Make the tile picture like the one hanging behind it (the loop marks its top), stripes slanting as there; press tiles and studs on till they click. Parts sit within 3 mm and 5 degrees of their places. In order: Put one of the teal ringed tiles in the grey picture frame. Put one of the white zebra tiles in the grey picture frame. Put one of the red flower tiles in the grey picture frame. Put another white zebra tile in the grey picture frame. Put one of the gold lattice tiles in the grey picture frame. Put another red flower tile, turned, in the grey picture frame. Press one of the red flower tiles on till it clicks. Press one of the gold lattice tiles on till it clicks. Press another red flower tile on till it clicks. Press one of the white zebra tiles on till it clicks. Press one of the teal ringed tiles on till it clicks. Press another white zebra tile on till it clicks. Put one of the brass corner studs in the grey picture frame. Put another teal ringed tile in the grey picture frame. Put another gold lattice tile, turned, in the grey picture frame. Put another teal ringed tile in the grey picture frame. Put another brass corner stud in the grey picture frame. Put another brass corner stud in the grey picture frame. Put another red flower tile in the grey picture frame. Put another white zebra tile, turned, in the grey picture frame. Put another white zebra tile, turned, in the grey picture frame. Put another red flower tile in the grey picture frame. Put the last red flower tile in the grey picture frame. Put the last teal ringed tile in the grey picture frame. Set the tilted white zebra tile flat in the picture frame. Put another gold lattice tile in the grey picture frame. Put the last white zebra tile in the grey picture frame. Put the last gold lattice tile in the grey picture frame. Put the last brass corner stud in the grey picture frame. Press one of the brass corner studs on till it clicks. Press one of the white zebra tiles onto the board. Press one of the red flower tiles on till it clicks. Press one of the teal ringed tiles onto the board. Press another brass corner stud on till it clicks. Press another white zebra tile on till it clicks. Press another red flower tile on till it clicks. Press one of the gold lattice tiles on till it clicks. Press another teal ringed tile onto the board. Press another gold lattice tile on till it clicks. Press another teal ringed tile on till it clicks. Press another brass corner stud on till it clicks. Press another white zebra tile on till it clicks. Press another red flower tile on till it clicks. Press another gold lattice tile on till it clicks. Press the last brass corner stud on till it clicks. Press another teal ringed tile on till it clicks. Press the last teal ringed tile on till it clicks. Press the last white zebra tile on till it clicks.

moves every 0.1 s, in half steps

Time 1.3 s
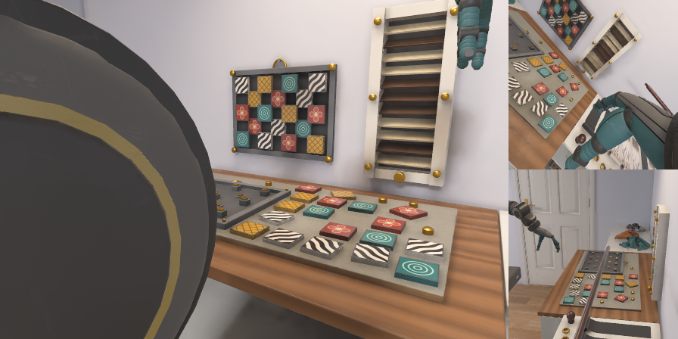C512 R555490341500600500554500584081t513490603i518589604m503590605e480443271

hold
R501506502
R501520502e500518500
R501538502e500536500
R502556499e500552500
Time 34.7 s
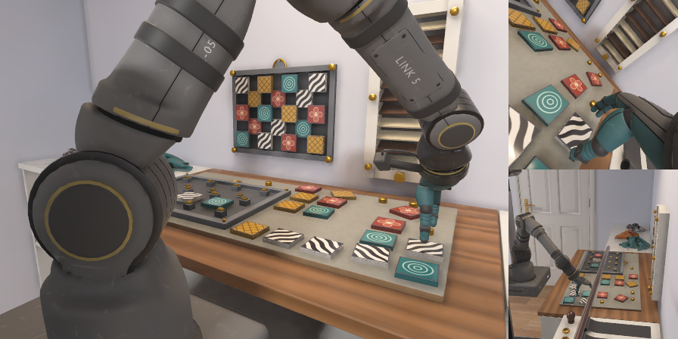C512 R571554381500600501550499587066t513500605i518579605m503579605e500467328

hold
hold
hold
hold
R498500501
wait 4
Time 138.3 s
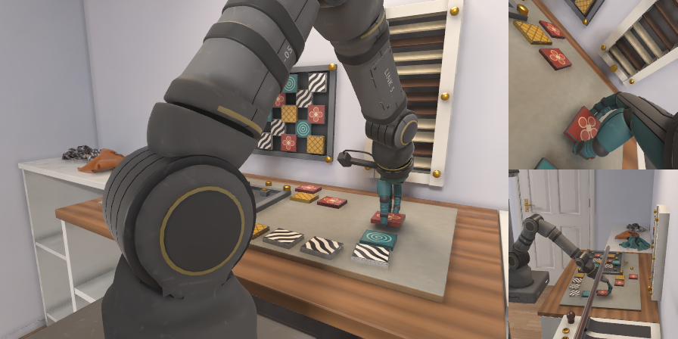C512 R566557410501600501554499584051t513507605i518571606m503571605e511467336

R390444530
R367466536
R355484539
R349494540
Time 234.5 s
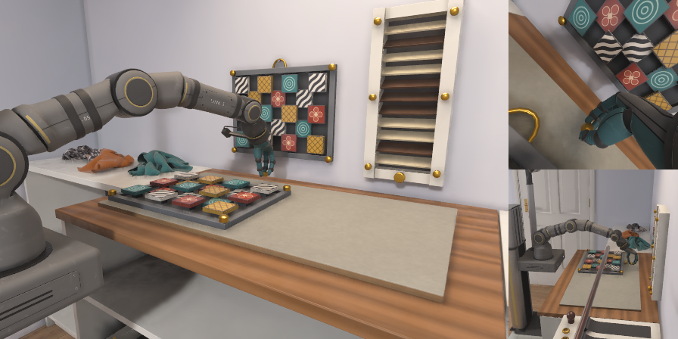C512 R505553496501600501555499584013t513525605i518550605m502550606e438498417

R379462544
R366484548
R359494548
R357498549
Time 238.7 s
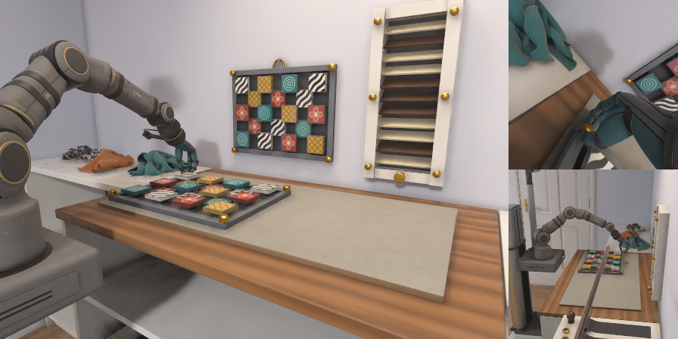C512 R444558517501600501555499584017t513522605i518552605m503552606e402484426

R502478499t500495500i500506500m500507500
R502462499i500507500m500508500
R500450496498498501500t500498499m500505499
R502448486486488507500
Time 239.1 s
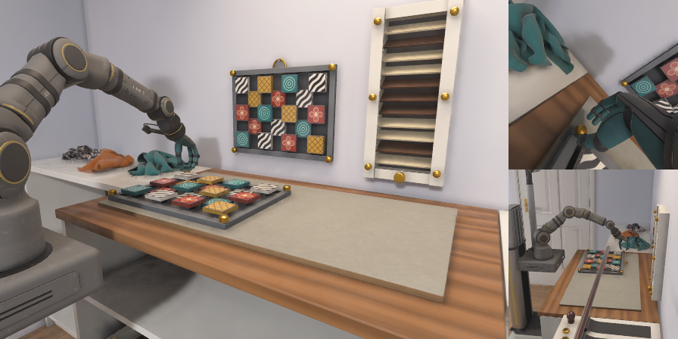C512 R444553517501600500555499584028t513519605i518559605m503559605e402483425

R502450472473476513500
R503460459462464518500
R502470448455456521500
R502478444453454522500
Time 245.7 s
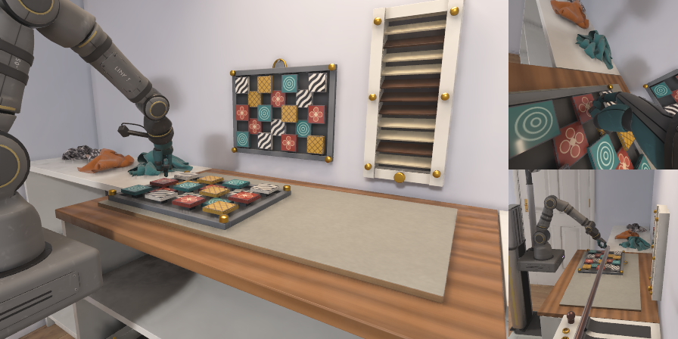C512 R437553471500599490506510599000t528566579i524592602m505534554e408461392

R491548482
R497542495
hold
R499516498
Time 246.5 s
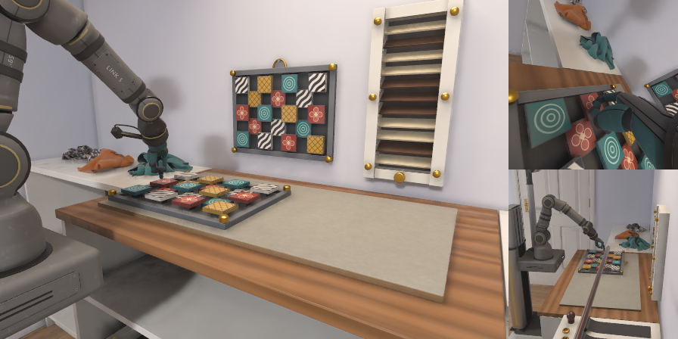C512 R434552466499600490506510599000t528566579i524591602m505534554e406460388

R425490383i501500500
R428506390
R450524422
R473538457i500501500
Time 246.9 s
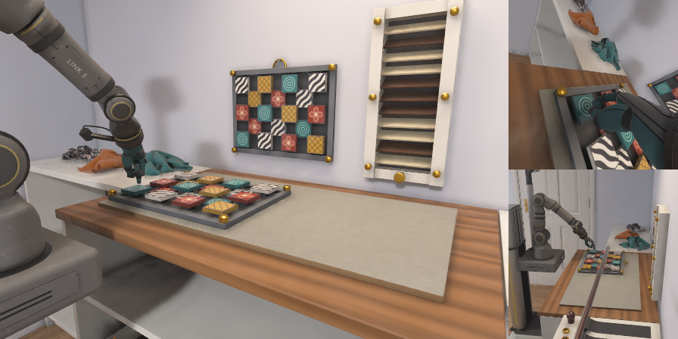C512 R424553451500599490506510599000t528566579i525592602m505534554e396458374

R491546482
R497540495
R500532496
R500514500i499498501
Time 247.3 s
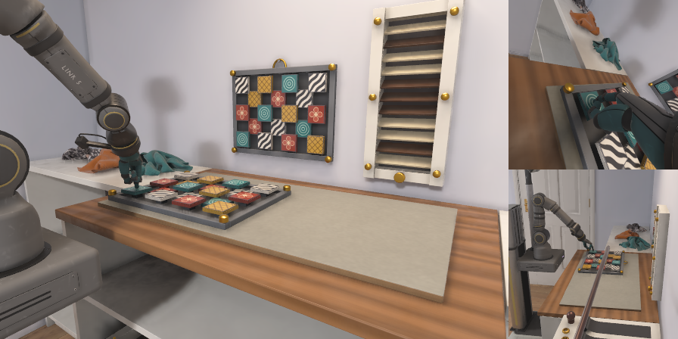C512 R424556449499600493506507600000t528566579i524595601m505534554e396457374

R501482502i499497501
R486462502485500501500
R460456499472506502500i500496501
R430460493460510503500i501499501
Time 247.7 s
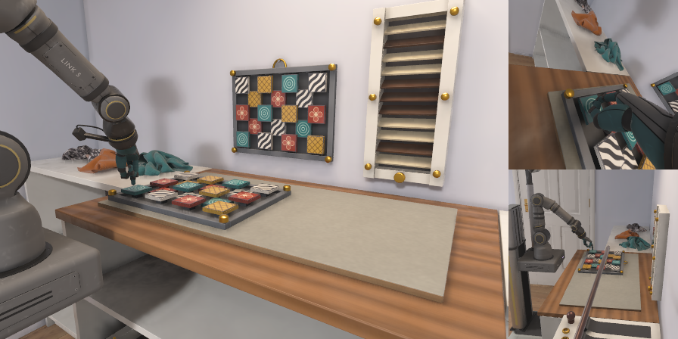C512 R420551449498599486506514599000t528566579i524591602m505534554e394458372

R412470491451516503500i501500500
R417480493453516502500
R442488494
R470494497481508502500i500501500
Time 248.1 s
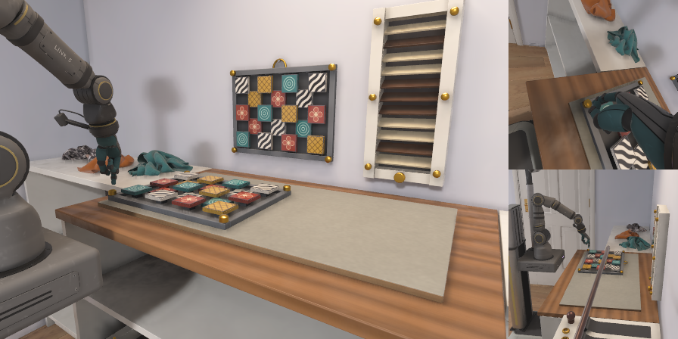C512 R409548448496594465513535593000t528566579i524592602m505534554e392458373

R490498498492504502500
hold
hold
hold
R502514499
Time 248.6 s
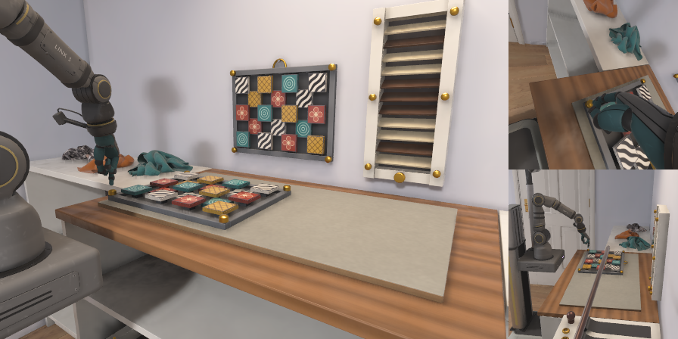C512 R408548447495593463514538592000t528566579i524593602m505534554e392458374

R502528499
R500540496
R499542494
R499532494
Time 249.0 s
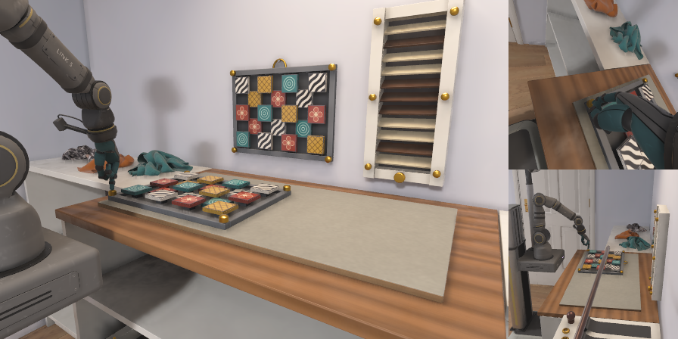C512 R408551447495594465514535592000t528566579i524592602m505534554e393458375

R501530493
hold
hold
Ri500502499
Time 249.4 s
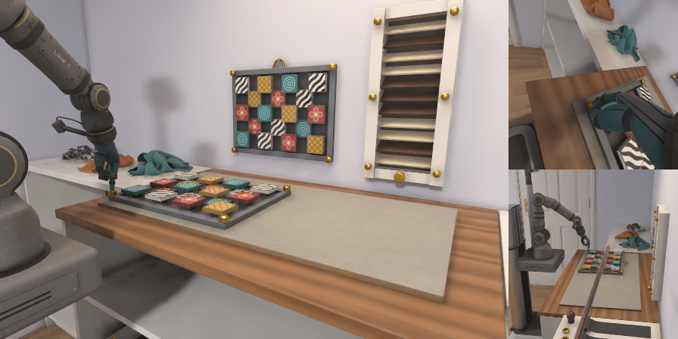C512 R408552447494595469514532594000t528566579i525590603m505534554e392458374

hold
R499520494i499504498
R500494496i499503499
R505468497
R536466487495500498500i499502500
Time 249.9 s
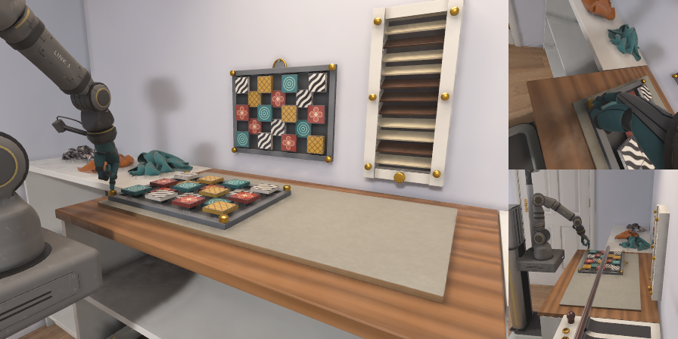C512 R408552447494594466514534593000t528566579i524592601m505534554e392458374

R571474478507500497500i500501500
R601492466518500496500
R616506461524500495500i500499500
R622512458527500496500
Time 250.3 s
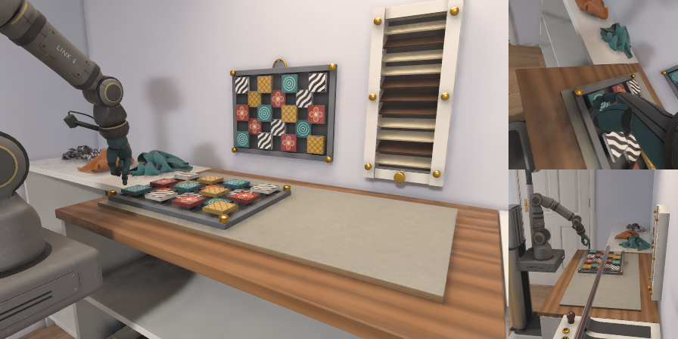C512 R420549444496596472514529595000t528566579i524593602m505534554e391458370

R621514456529500495500
R617514458526500494500
R606516463523500493500
R576526473515500495500
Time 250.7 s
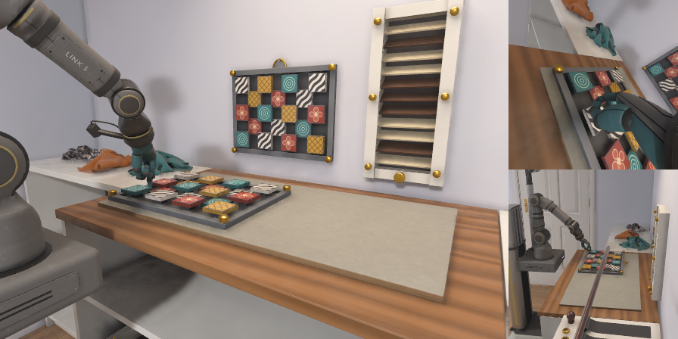C512 R437551438497599486515515598000t528566579i524592602m505534554e394458370

R545536483
R521544492
R508544498
R504534498i500499501
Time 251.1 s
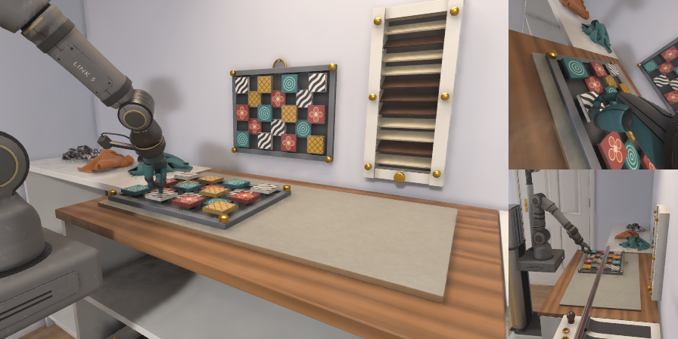C512 R442555436498600491515510598000t528566579i525593601m505534554e398457373

R501524502i499499501
R500496504
R504468500492502502500i498499501
R534464478492510502500
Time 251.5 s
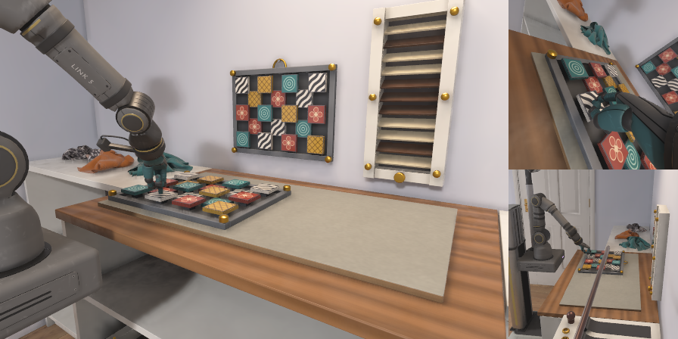C512 R442555437498600492515508599000t528566579i524592602m505534554e398458372

R567470451496520500500
R596486426497528499500
R605500422497530499500
R584516439497524499500
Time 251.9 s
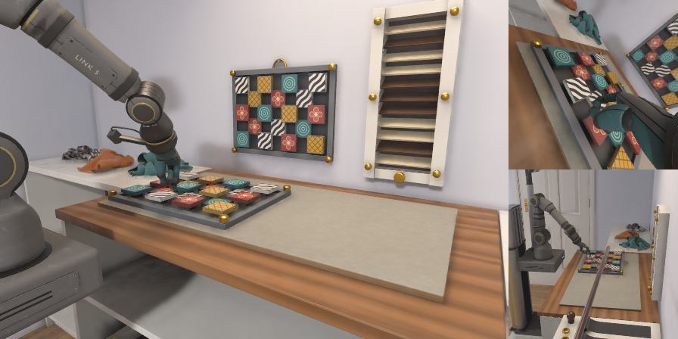C512 R453551428497600491525510596000t528566579i524592602m505534554e398458371

R553532462
R523542483
R508544494
R504534498
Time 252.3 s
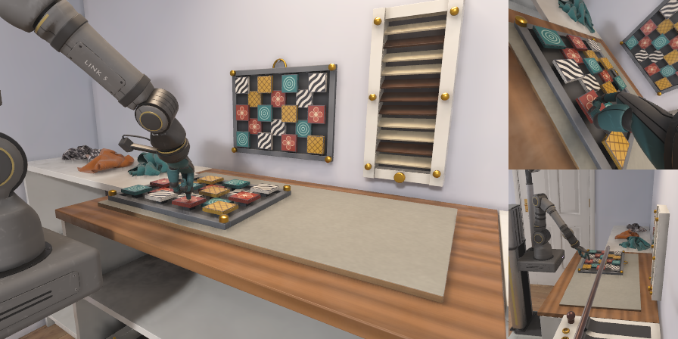C512 R460555424497600491531509594000t528566579i525593602m505534554e401458374

R503524501
R502496504
R505468511
R524464542492504502500i498498501
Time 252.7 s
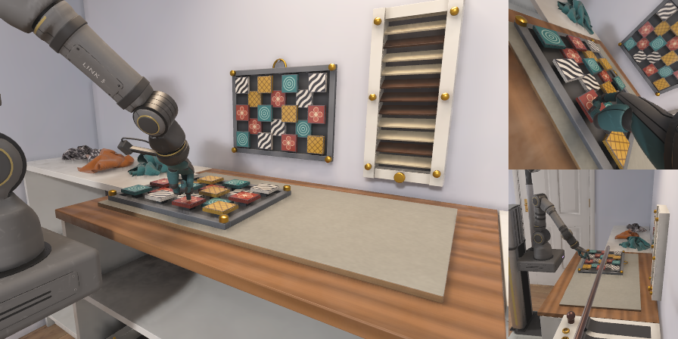C512 R460555424497600492531508595000t528566579i525593602m505534554e401458374

R545468576494510501500
R564486607496514502500
R572500621498516501500
R556520595
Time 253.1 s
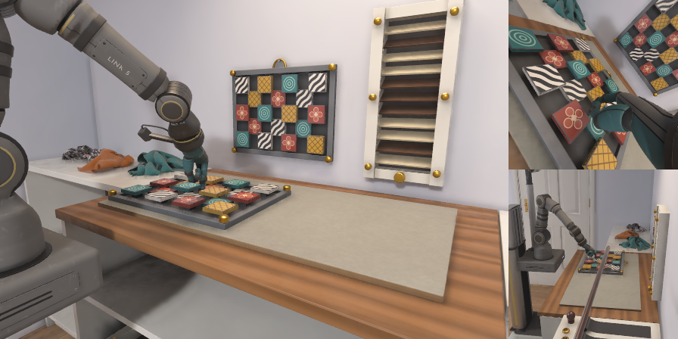C512 R467551436496599490536511592000t528566579i524592602m505534554e407459382

R534536559i501501499
R515544526
R504544509502502499500
R501536502i500501500
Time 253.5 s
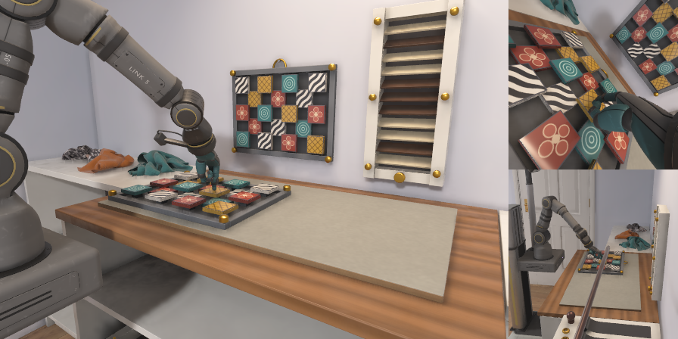C512 R471555443496600491539509591000t528566579i525591602m505534554e412461388

R501528502i499500500
R501498502i499502500
R501470502i499501500
R501464502
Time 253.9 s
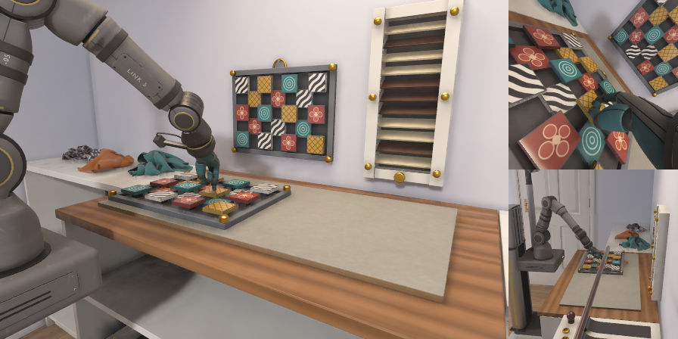C512 R471555444496600493540508591000t528566579i524591602m505534554e412461387

Ri499502500
Ri500501500
hold
hold
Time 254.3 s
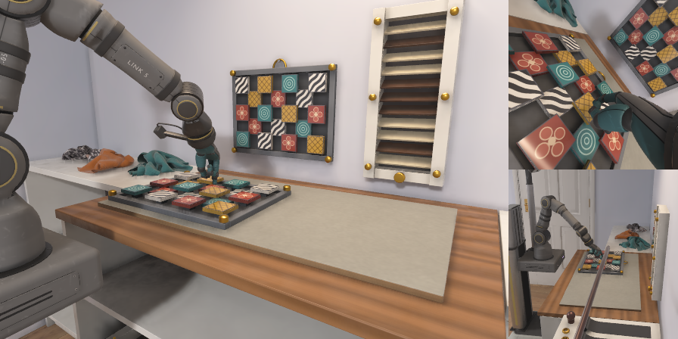C512 R471551444496599491540510591000t528566579i524593602m505534554e410460386

hold
R469500519500506500500
R438502538500514500500
R411502555500520500500
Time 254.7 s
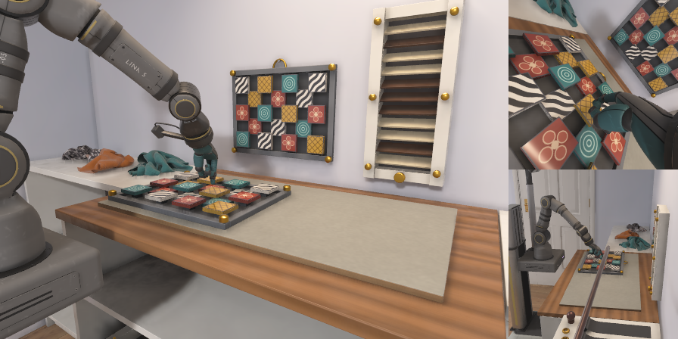C512 R469551445495599490542511590000t528566579i524592602m505534554e409460386

R401502562500522500500
R404502563500522500500
R414504556502520499500
R437518541502516499500
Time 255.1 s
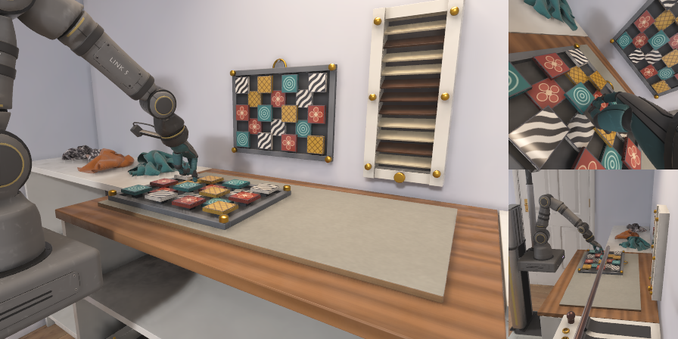C512 R454552454495599490551511585000t528566579i524592602m505534554e404459385

R463532524
R485544509
R495546504
R500534500
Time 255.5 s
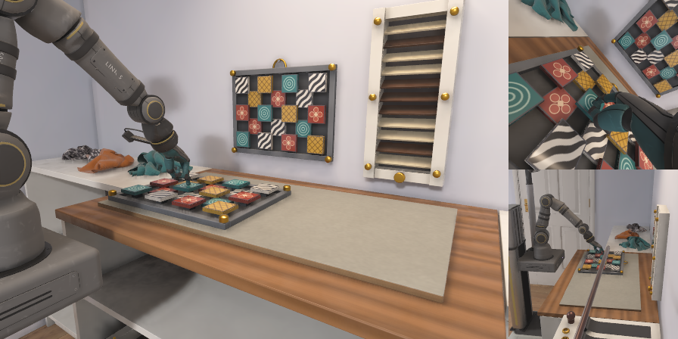C512 R450555457496600493555508583000t528566579i524592602m505534554e403459386

R500528500
R501498502i501500500
R505470506
R527464538
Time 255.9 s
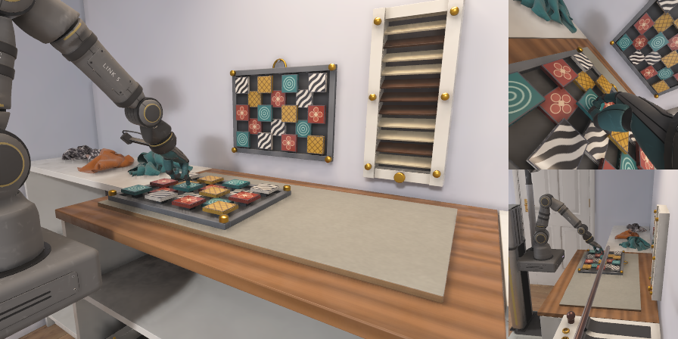C512 R449555457496600494555507583000t528566579i524593602m505534554e403459386

R551468575i501499500
R574484605
R580500619e546546613
R564522594
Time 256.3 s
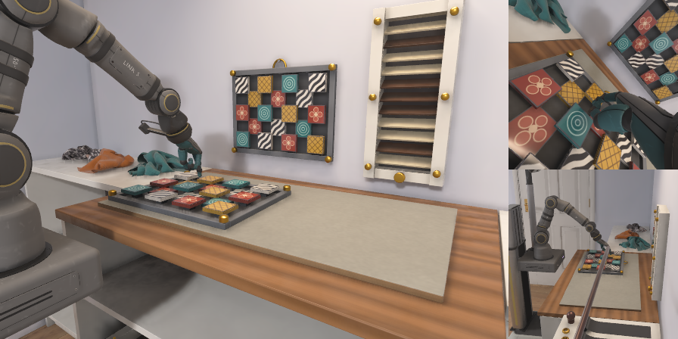C512 R458551469495599491555510583000t528566579i524592602m505534554e407463396

R538538557
R518548525
R506546508
R503540501
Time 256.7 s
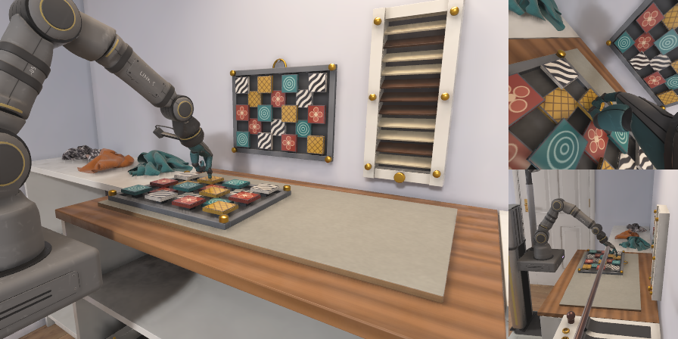C512 R462555477495600493555508583000t528566579i525591602m505534554e411467404

R503532501i499501500
R503500501i499503500
R507470497
R539466475
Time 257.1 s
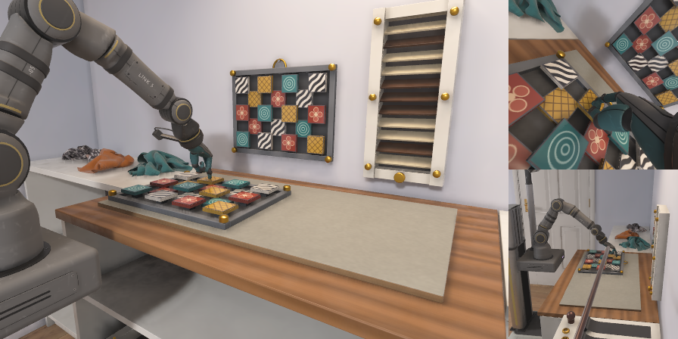C512 R462555477496600494555507583000t528566579i524591603m505534554e411467403

R575468449i499503499
R608480425i500501499
R619498420
R595520438i501499500
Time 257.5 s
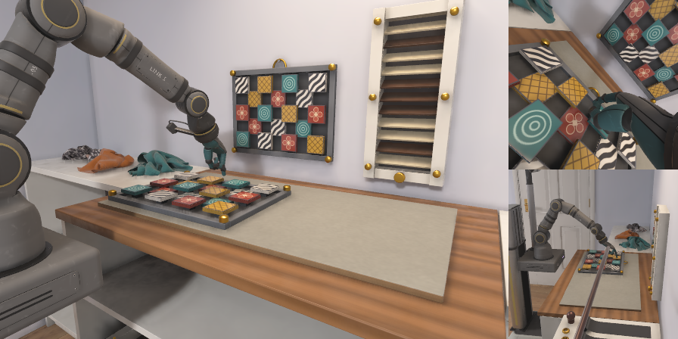C512 R475551469495600492555510583000t528566579i524594602m505534554e416466400

R557538462
R525548484
R510548493i500499500
R503538496
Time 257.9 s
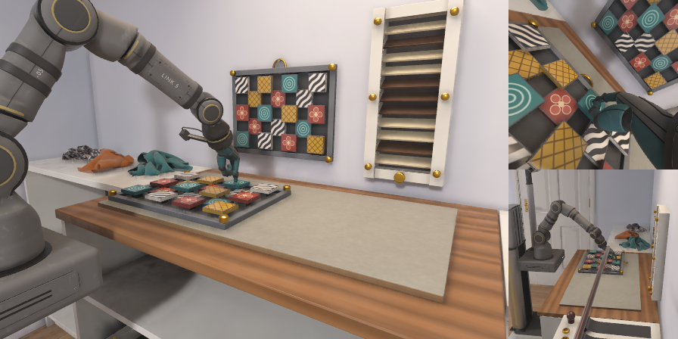C512 R482555464496600493555508583000t528566579i526593601m505534554e421468400

R502530499
R502498499494500505500i497499501
R506468499490500507500i497499501
R538458491485500509500i497498501
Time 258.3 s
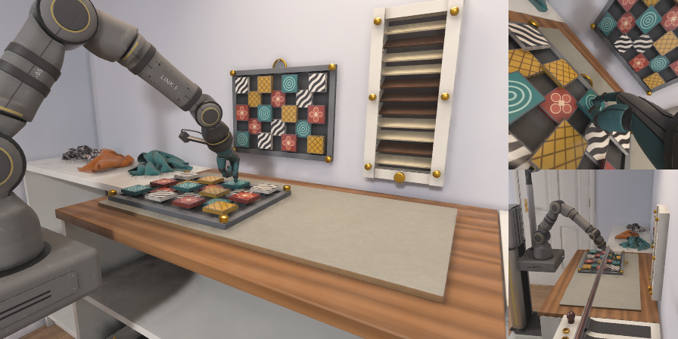C512 R482555464495600494555508583000t528566579i525593601m505534554e421468399

R574458483481502511500i497498501
R603470474479500512500i500499500
R619484471478500515500i501500500
R625490470480500514500
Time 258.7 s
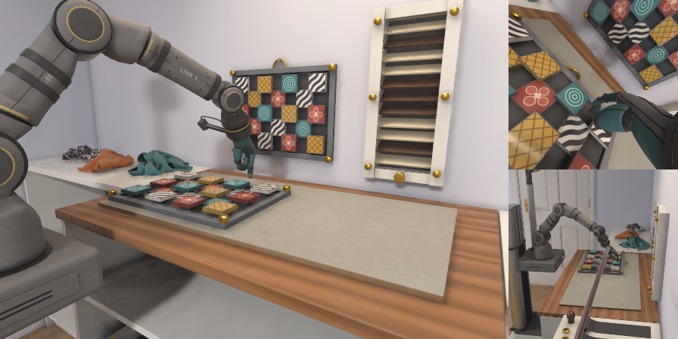C512 R494550461490598484554519582000t528566579i523591602m505534554e427473403

R627490469480500514500
R619492471481500511500
R606492472483500510500
R575494480488500508500
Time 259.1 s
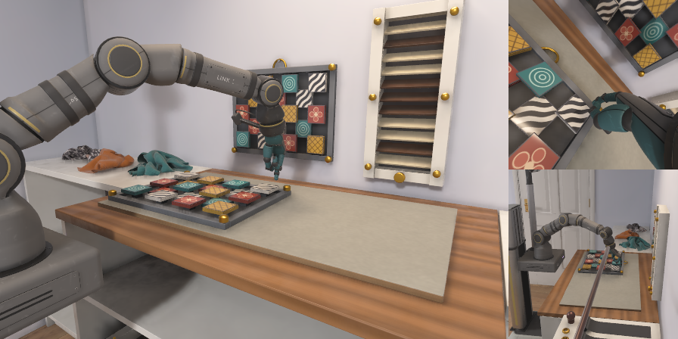C512 R512549456483595474552531580000t528566579i524592602m505534554e441489407

hold
hold
R505498497
hold
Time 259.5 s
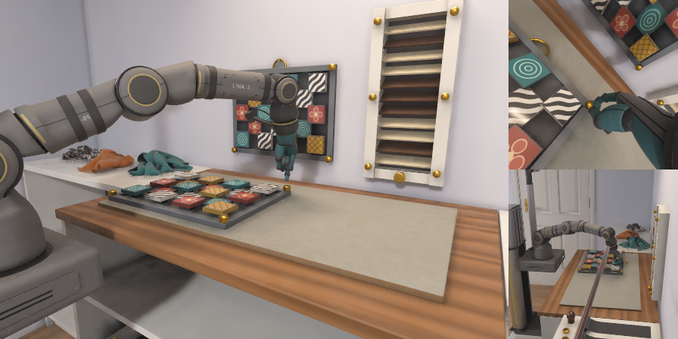C512 R517549455481594472552534579000t528566579i524592602m505534554e447499407

hold
R499520498
R498540496
R495552494
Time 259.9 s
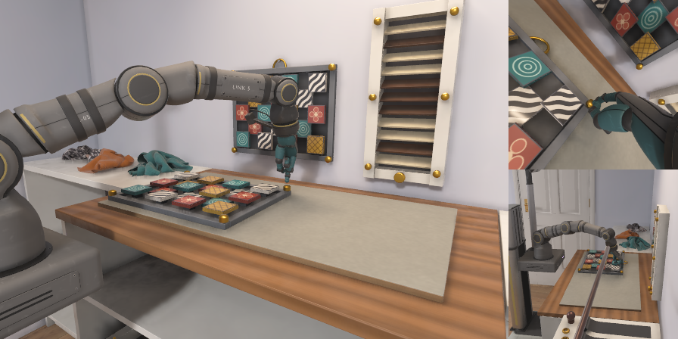C512 R517551455481594472552534579000t528566579i524592602m505534554e447498407

R494550492
R494546492i500501500
R497542493495500503500
hold
